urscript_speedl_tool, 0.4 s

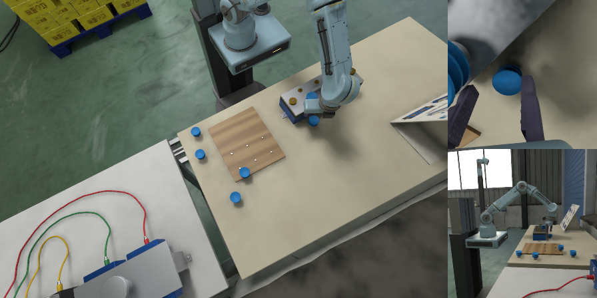R 258 768 436, 2 99 15, 100 -1 -7, 52. Base. Camera 837, -14 92 37, 99 15 0

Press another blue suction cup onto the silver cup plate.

speedl(in_tool([-0.004, 0.000, 0.011, 0.00, 0.00, 0.00]), a=5)
rq_move(72)
set_base([0.000, 0.000, 0.000])
